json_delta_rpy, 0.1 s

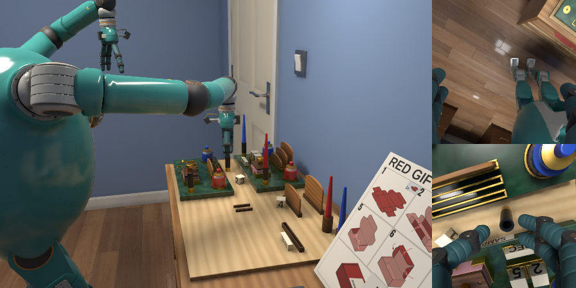R 595 -128 91, 0 0 -100, 66 75 0, 32, tips 0 -25 146, 12 24 146, -12 24 146. L 358 253 383, 0 -1 -100, 0 -100 1, 126, tips 0 75 145, 12 -74 147, -12 -74 147. Base. Camera -181 -1047 507, 59 75 -31, 78 -62 -3

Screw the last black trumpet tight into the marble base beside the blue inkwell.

{}
